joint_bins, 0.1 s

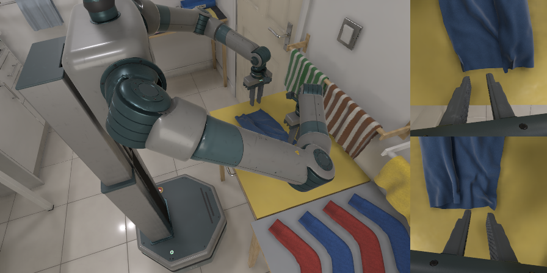R joints 57 20 -76 82 59 -87 -34, 620 -87 826, -1 0 -100, 100 4 -1, 28. L joints 61 37 -87 98 65 -79 -21, 569 199 826, 0 0 -100, -99 -12 0, 29. Torso joints 826. Base. Camera 132 -585 1641, 12 63 -77, 95 -30 -9

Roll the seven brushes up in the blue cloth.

128 126 129 124 128 129 129 59 129 126 128 123 130 128 122 60 128 128 128 128
